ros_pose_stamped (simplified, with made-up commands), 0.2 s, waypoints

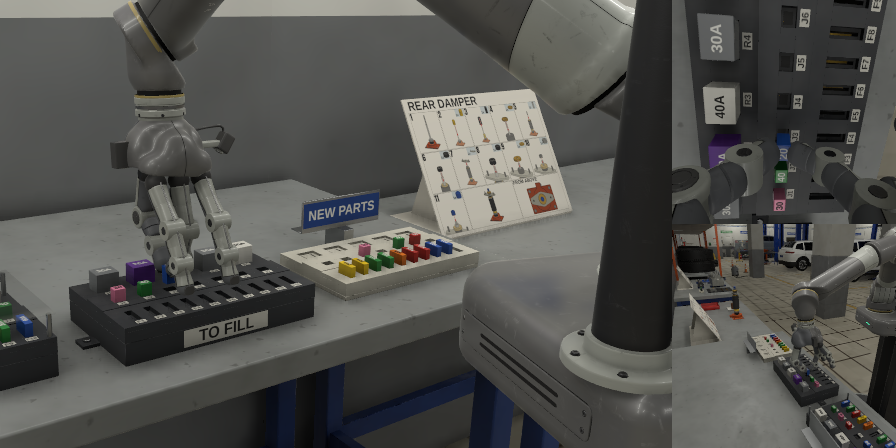R 536 366 950, -9 -3 -100, -95 -31 9, 4, tips 0 -15 175, 30 95 176, 0 12 177, -30 95 176. Camera -499 547 1317, 89 -35 -29, -35 -94 4
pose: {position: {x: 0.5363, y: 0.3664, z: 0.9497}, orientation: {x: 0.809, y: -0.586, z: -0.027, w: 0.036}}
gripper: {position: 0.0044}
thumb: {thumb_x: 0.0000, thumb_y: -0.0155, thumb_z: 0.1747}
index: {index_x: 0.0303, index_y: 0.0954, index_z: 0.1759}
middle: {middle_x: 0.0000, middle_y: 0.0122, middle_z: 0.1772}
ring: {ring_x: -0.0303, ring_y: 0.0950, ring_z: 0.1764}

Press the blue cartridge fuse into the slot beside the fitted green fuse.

pose: {position: {x: 0.5362, y: 0.3657, z: 0.9445}, orientation: {x: 0.809, y: -0.586, z: -0.028, w: 0.035}}
gripper: {position: 0.0000}
thumb: {thumb_x: 0.0000, thumb_y: 0.0175, thumb_z: 0.1551}
index: {index_x: 0.0303, index_y: 0.0958, index_z: 0.1758}
middle: {middle_x: 0.0000, middle_y: -0.0368, middle_z: 0.1422}
ring: {ring_x: -0.0303, ring_y: 0.0949, ring_z: 0.1765}
